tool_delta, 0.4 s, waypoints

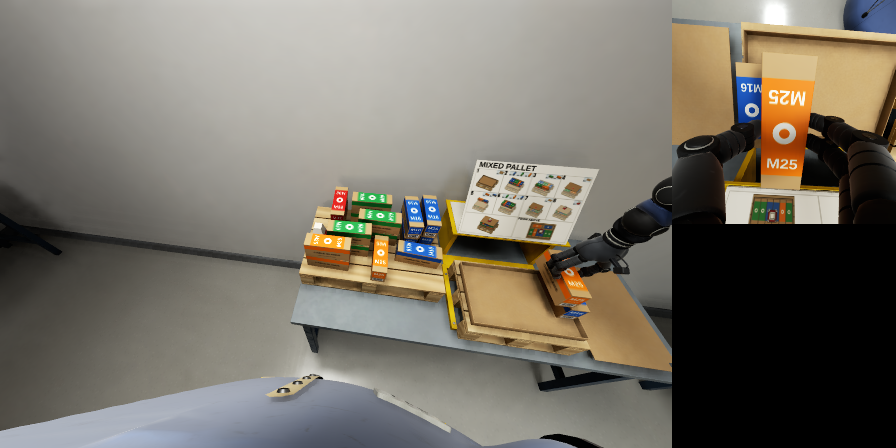R 780 721 390, 0 100 0, -99 0 14, 52, tips 0 -37 176, 15 37 178, -15 37 178. Base. Camera 998, -1 76 64, 100 1 0

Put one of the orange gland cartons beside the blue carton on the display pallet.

R501516541525500500485t500518495i500485497m500486497 B500500500
